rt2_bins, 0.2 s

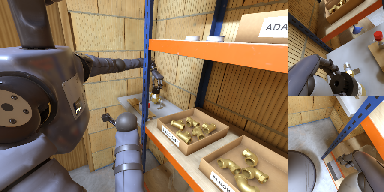R 259 1 902, -32 -21 -92, 55 75 -36, 96, tips 15 -12 123, 21 106 124, 4 106 125, -13 107 122, -28 104 102. L 529 591 1006, 0 -1 -100, -53 85 -1, 37, tips 16 -19 125, 24 -71 126, 6 -71 126, -10 -43 56, -22 -42 51. Base. Camera 271 -409 1374, 14 91 -40, 99 -14 3

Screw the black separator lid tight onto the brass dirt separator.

0 128 128 128 128 128 128 0 128 128 128 128 128 128 128 128 128 128 128 128 128 128 128 129 128 127 128 128 141 156 130 136 129 129 122 129 128 123 129 128 128 128 128 128 128 128 128 128
